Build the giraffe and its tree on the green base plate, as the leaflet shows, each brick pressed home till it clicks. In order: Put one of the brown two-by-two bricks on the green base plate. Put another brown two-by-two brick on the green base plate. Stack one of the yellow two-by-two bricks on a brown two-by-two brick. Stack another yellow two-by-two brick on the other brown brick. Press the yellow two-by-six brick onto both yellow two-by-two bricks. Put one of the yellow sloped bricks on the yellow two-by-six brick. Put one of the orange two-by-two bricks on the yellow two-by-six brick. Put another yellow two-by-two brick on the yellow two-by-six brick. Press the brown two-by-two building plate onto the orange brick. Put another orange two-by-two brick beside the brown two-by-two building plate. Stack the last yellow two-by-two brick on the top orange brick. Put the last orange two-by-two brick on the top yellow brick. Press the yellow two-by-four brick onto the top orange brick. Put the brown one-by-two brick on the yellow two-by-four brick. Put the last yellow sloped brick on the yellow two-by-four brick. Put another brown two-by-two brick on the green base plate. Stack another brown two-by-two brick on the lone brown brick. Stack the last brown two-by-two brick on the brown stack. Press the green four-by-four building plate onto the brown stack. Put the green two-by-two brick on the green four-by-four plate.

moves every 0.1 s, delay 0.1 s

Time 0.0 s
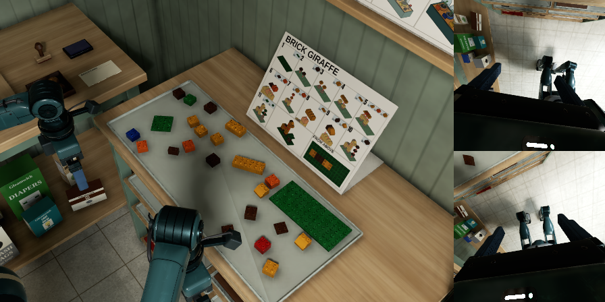C550 R480710340501600500550500414110e465670269 L410718417500600500550500413110e341680393

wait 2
L499501501
L497502502499500499500
L494504503499501498500e492505500
L492505504499501497500e489506499
L491506504498501496500e487507500
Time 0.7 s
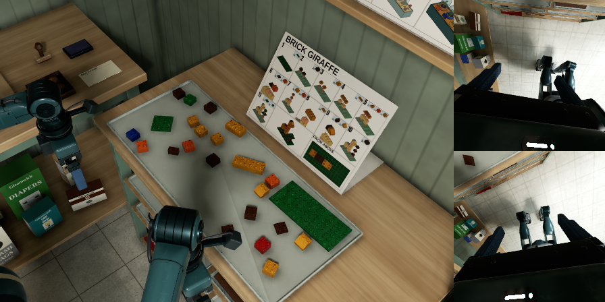C550 R480710340501600500550500414110e465670269 L409719418502600499549498413110e340681394

L490509505497502495500e485510501
L489512505497503494500e483513501
L489513505497503494500e482515501
L489515504497504493500e481518502
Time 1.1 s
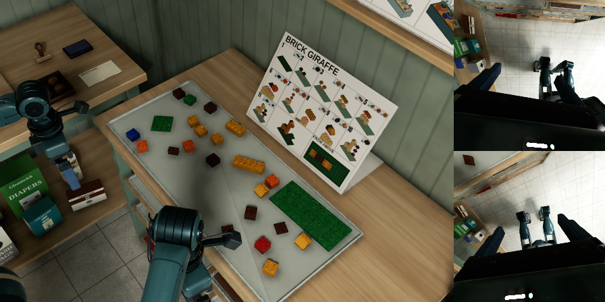C550 R480710340501600500550500414110e465670269 L404723420510599494546490412110e331687394

L490518503496505492500e481521503
L492521502495506492500e481523504
L496523499495507491500e483525505
L499524496496509490500e484528506
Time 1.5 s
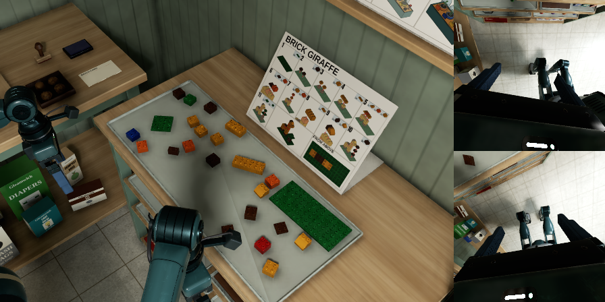C550 R480710340500600500550500414110e465670269 L400730422520597488538481410110e325694395

L503525494496511489500
L508526491495512488500
L512526487495513488500e492531509
L516524483496514488500e496534512
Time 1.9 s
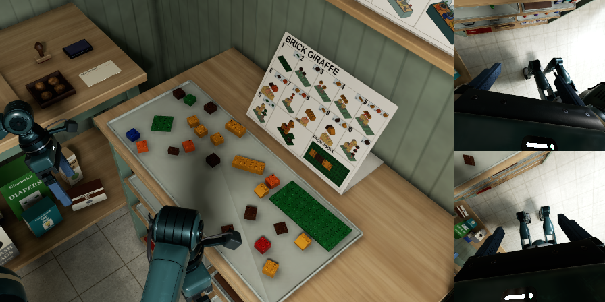C550 R480710340501600500550500414110e465670269 L403743418535590475516468407110e318711399

L519522482495513490500e502536516
L520519483493509493500e508534518
L522517482493506497500e514532520
L524514480493506499500e519528521
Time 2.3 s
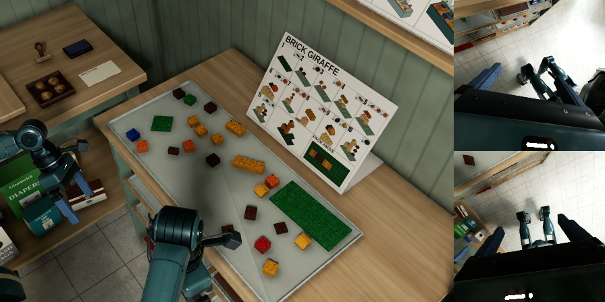C550 R480710340501600500550500414110e465670269 L410751412542583462497460408110e319722405

L525511478494507501500e524524522
L526509477497508502500e529517522
L525507476499508503500e531511520
L524505476501508504500e533507518
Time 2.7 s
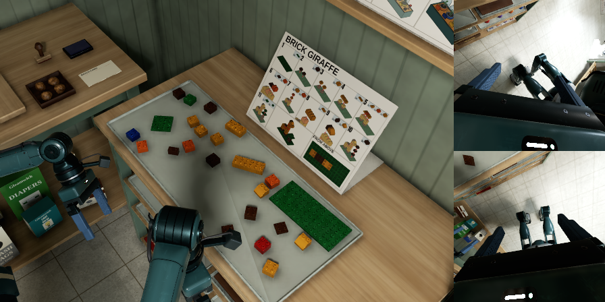C550 R480710340501600500550500414110e465670269 L422757401535580451486453413110e333733416

Re501499500 L522503477503509504500e533501516
Re501501500 L519502478505509504500e533493513
L517501479507508505500e533486510
L515500482508507506500e532485509
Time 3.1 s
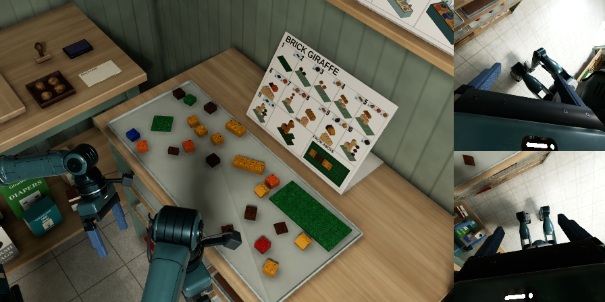C550 R480710340501600500550500414110e465670269 L430758392525584451479455413110e344733421

L511500485510506506500e529482506
L509500488511504505500e525479503
L507499492512503505500e522476500
L505499495512503505500e520475498
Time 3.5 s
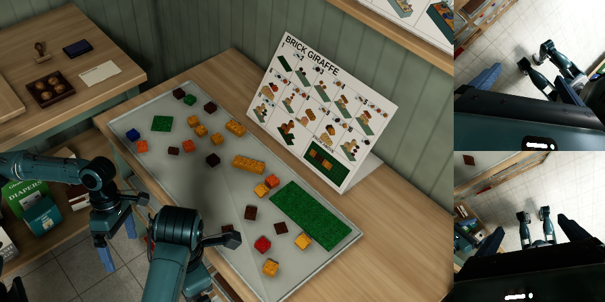C550 R480710340501600500550500414110e465670269 L435758386513592463475467409110e357725424

L504498498512502505500e517475497
L503498500511501504500e514475495
L502498502511500504500
L501497503510499503500e509480494
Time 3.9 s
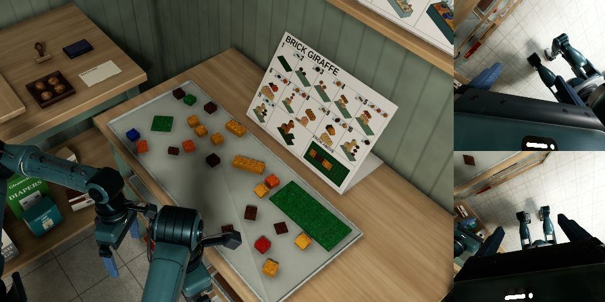C550 R480710340501600500550500414110e465670269 L437758384505598481474483405110e366712422

L500497504509499502500e506480493
L499497504508499502500e505483493
L500498503507499502500e505486494
L500498503505499501500
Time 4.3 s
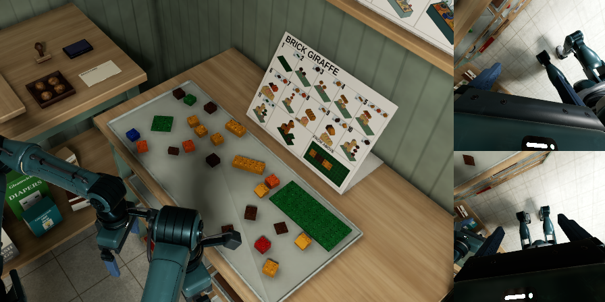C550 R480710340501600500550500414110e465670269 L437757386501600495476495403110e369704419

L500498503504499501500
hold
hold
hold
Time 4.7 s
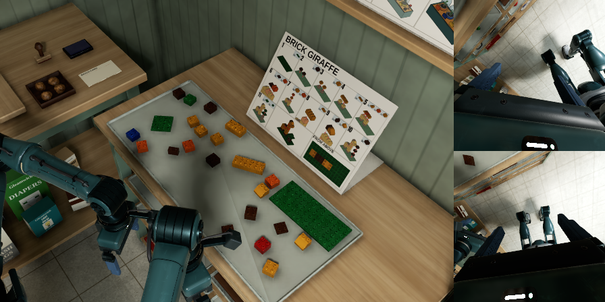C550 R480710340501600500550500414110e465670269 L437756387500600500478500403110e369703418

L499499500e499497499
R500496500e499495500 L500496500e499493499
R500489500e499488500 L500489500e500487499
R500481500e500482500 L500481500e500481500
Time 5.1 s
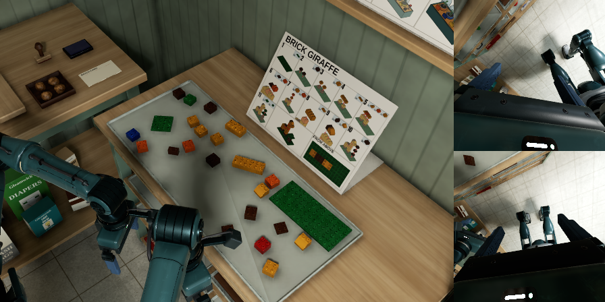C550 R480708340500600500550500414110e465670269 L437755387500600500478500403110e369702418

R500475500e500479501 L500475500e500478500
R500474500e499479501 L500474500e500478499
R500477500e499480501 L500477500e500479500
R500480500e500480500 L500480500e500480500
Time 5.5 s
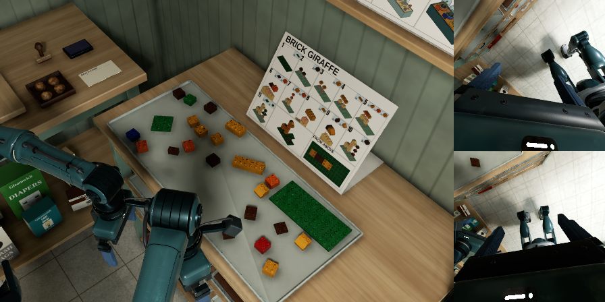C550 R480698340501600500550500414110e464661269 L437744387500600500478500403110e369693418

R500482500e500480500 L500482500e500480500
R500482500e501480499 L500483500e500480500
R500487500e501480498 L500487500e500482501
R500494500e501488499 L500493500
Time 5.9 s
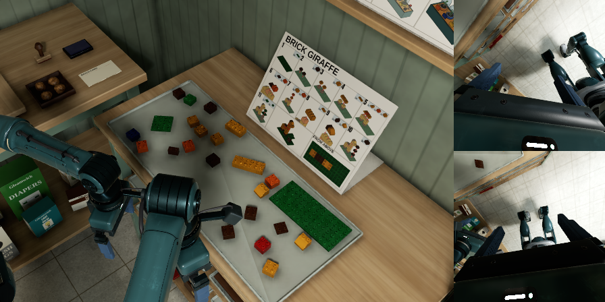C550 R480689340501600500550500414110e465650269 L437735387500600500478500403110e369682418

L500499500
hold
hold
hold
hold
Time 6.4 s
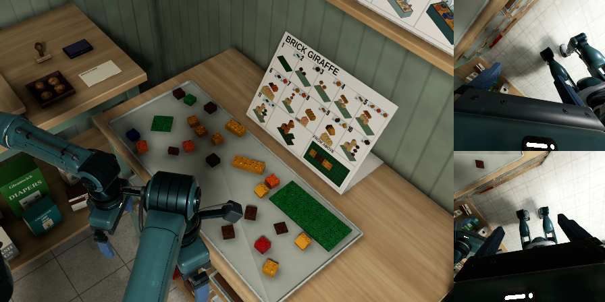C550 R480689340501600500550500414110e465649269 L437735387500600500478500403110e369681418

B505503501
B514508502
B525514503
B534519504
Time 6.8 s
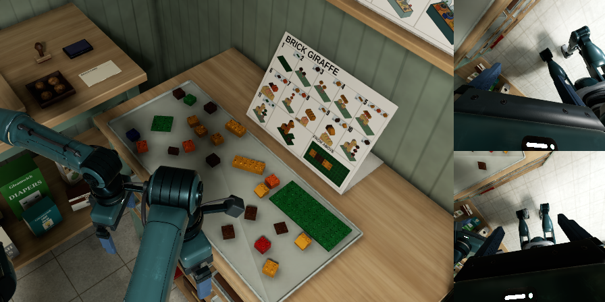C550 R482688344501600500551500414110e466649271 L439735391500600500478500402110e370681420

B542524506
B548528507
B553531507
B556532507
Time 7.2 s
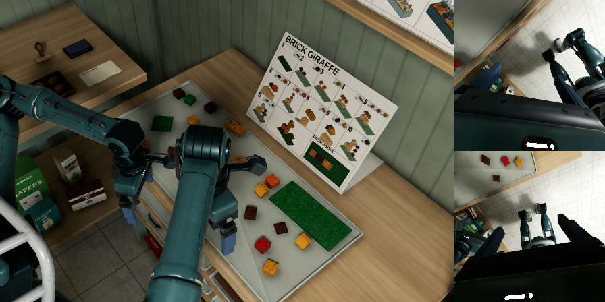C550 R492689365501600500552500415110e477649290 L448735411500600500480500402110e378681438

L500500500 B557532507
B556532507
B553530507
B549528507
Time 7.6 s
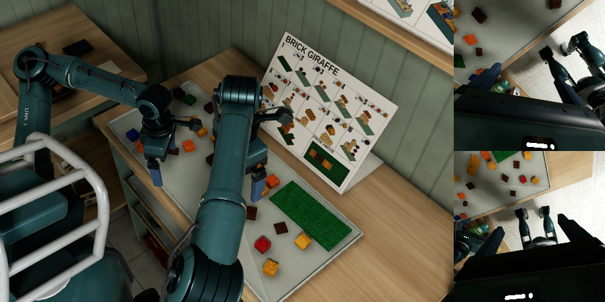C550 R505689392501600500554500416110e491649317 L460735437500600500482500402110e389681462

B542524506
B534520505
B525515503
B516509502
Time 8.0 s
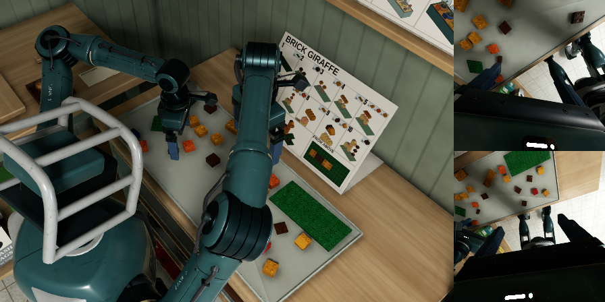C550 R514689413500600500556500417110e503649341 L468735457500600499484499401110e398681484

hold
hold
hold
hold
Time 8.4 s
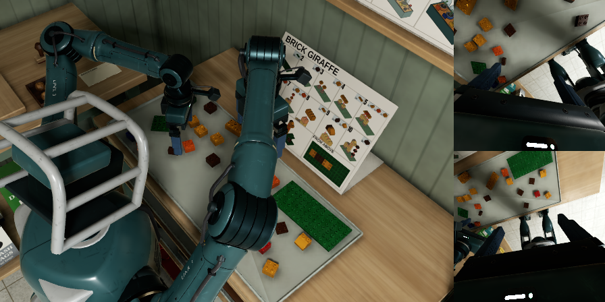C550 R514689414501600500556500417110e504649342 L469735458500600500484500401110e399681485

hold
hold
hold
R500509501500502500460 L501504508500501499460
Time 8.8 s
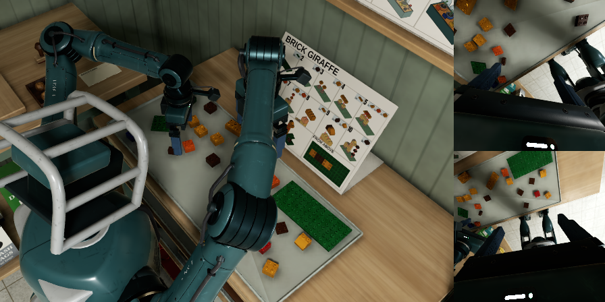C550 R514689414501600500556500417110e503649342 L469735458500600500484500401110e399681485

R500520503500504500460 L504509517500503498460
R500532506500506500460 L506515527499505497460
R500540507500509500460 L507520536499508496460
R500546508500512500460 L508523541499510496460
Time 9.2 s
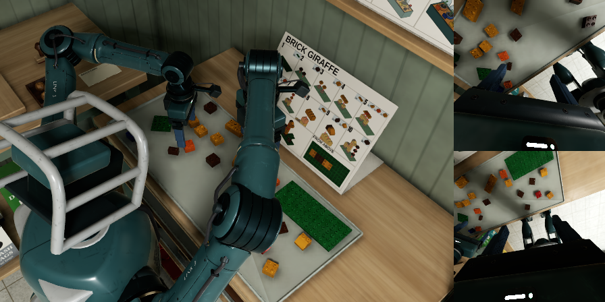C550 R515699416501600500550500413085e505650342 L471740467503600499478499402086e397685487

R500550509500513500463 L509523543499511495462
R500551509500514500500 L510523544499512494500e494515504
R499551508500516500500 L510524544498512493500e496513503
R499550508500516500500 L510524543498513493500
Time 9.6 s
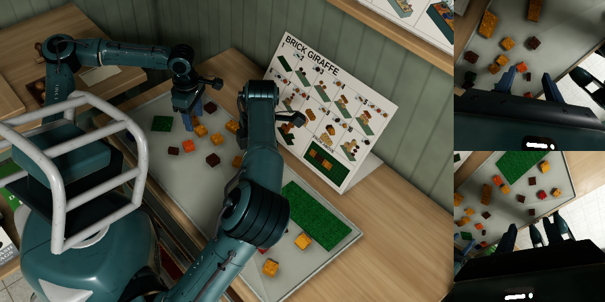C550 R515721420501600500530499405049e509654346 L475750486511599495461499408050e394693489

R500550508500516500500e512516516 L509523543497513493500
R500551508500516500500e515520516 L509523543497513493500
R500550509501515500500e514523517 L510524543497513494500
R500550509501515500500e512524518 L510523543497512495500
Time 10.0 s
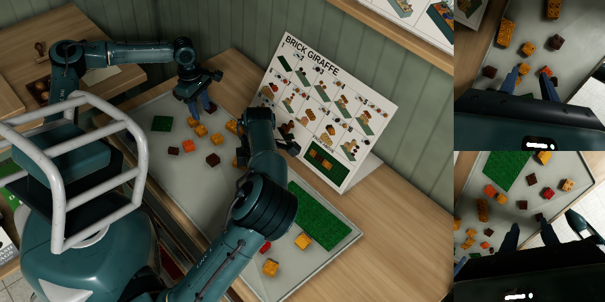C550 R514743424500600499506499400044e513661353 L479760505519597487444499417043e396699491

R500550508500514500500e512526519 L510522542497511495500
R499547507500512500500e511527518 L509522539497510495500
R500542507501510500500e510527515 L508520536498508496500
R500534506501507500500e509524511 L506515530498506497500
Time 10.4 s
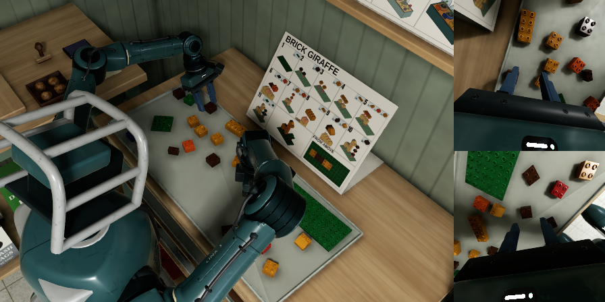C550 R514765427500600500487500401044e518672361 L483770523522595478431499427043e408705492

R500527505500505500500e506520509 L506512523499505498500
R499518503500503500500e504514506 L504509515
R500511502e504510503 L503505509
R500504501 L501501505
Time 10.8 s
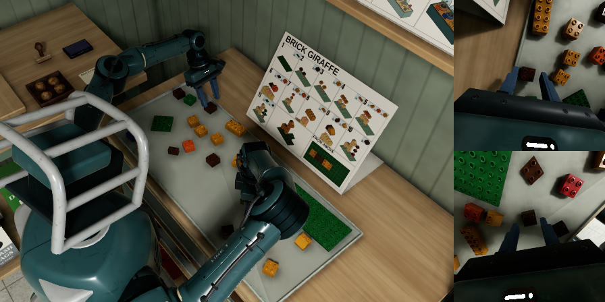C550 R514776429500600500480500402044e521682366 L485775532523594475427500431043e422712491

R500501500 L501500501
hold
hold
R500500500
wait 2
R500506500
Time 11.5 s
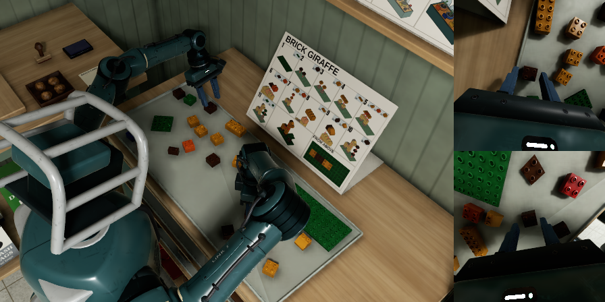C550 R514776429500600500480500402044e522682366 L485775532523594475427500431043e423712491

R500513500
R500515500500499500500
R500513500e505511501
R500510499e506511500
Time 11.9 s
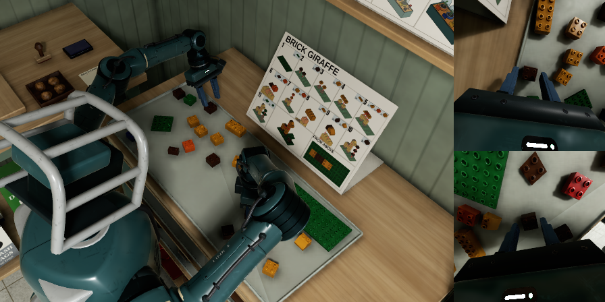C550 R514780429500600500480500402044e522685367 L485775532523594475427500431043e423712491

R500507500e505508499
Re503505499
hold
hold
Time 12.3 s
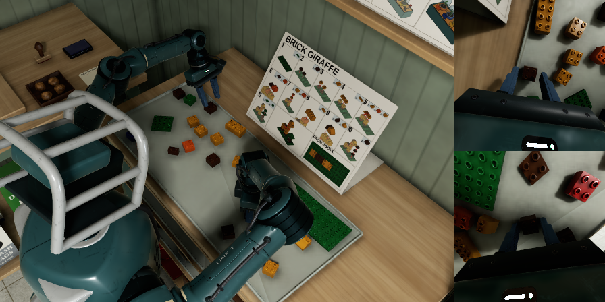C550 R514783429500600500481500402044e524689367 L485775532523594475427500431043e423712491

hold
R500500500500500500460
R500500500500500500460
R500500500500500500460
hold
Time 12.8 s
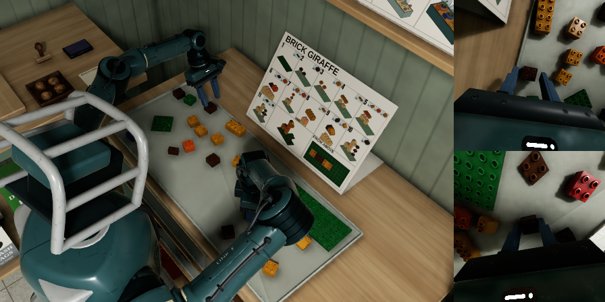C550 R514783429500600500481500402032e524689367 L485775532523594475427500431043e423712491

hold
hold
R501496500
R502488499
R510483497500502500500
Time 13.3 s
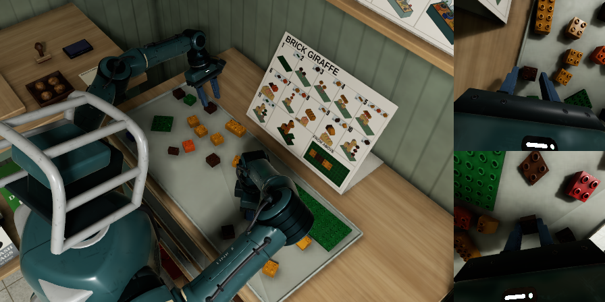C550 R515782429500600500481500402031e524687366 L485775532523594475427500431043e423712491

R522483495500504500500
R534488491500509500500
R544494489500514500500e517507480
R549497487500519500500e518512480
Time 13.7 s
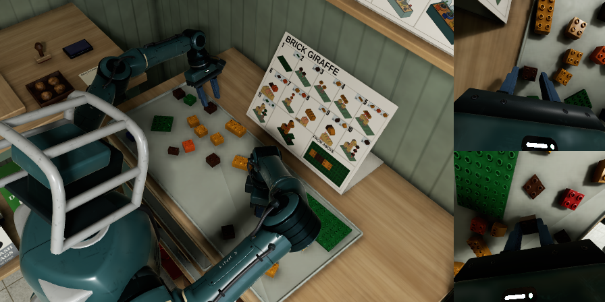C550 R523776427500600500474500403031e527686361 L485775532523594475427500431043e423712491

R551499487500521500500e518516480
R550499487500522500500e514514485
R550499487500522500500e512515486
R548500487499520499500e510517488
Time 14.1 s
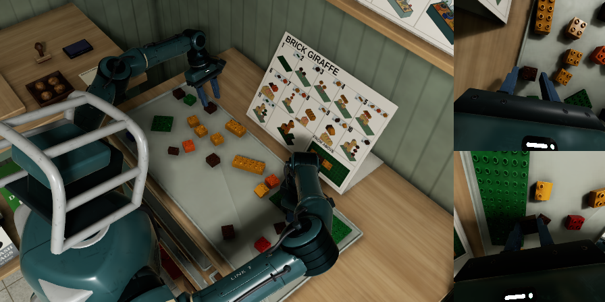C550 R548775420499600500442500418031e536694351 L485775532523594475427500431043e423712491

R544503488499516499500
R536506491500511499500
R526511493500506500500
R515513496500503500500
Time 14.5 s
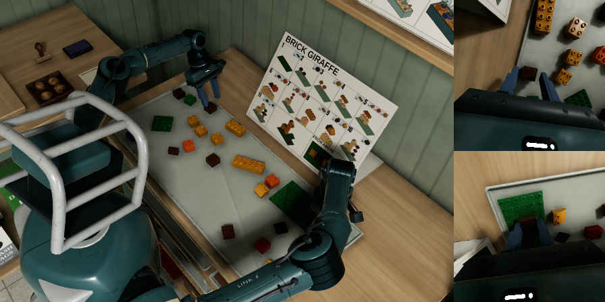C550 R565777415500600500426500433031e538700350 L485775532523594475427500431043e423712491

R506512499
R501507500
R500503500
hold
